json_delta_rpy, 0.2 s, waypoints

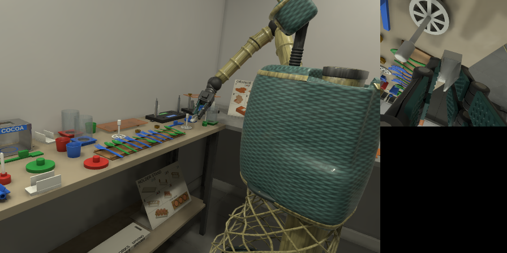R 559 -79 96, -10 70 -71, -94 -29 -16, 20. Base. Camera -313 1017 404, 62 -74 -26, -75 -66 10

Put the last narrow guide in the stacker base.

{"arm": {"position": {"x": 23.6, "y": -0.8, "z": 28.8}, "rotation": {"roll": 0.3, "pitch": -15.3, "yaw": 14.0}, "grip": 0.00}}
